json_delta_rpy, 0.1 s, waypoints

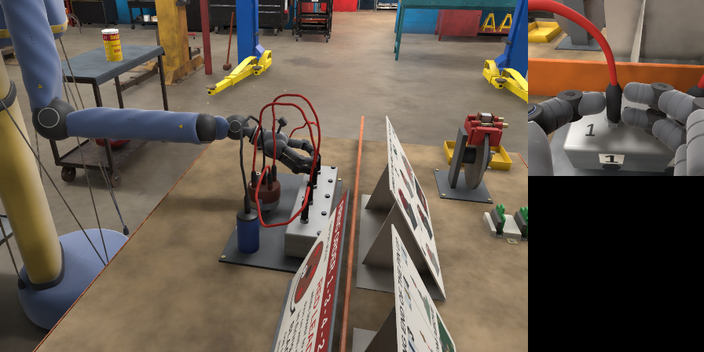R 774 -825 121, 76 -56 -34, -60 -80 -3, 17, tips 0 -22 159, 15 17 159, -15 17 160. Base. Camera 172 -1796 686, 35 80 -48, 91 -41 -1

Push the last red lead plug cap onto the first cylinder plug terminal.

{"arm": {"position": {"x": 0.8, "y": 1.8, "z": 4.0}, "rotation": {"roll": -0.1, "pitch": 0.2, "yaw": 0.0}, "grip": 0.19, "thumb": {"thumb_x": 0.0, "thumb_y": -5.7, "thumb_z": -1.0}, "index": {"index_x": 0.0, "index_y": 7.1, "index_z": 0.5}, "middle": {"middle_x": 0.0, "middle_y": 6.7, "middle_z": 0.0}}, "base": {"forward": -0.2, "left": -0.3, "turn_left": 0.0}}
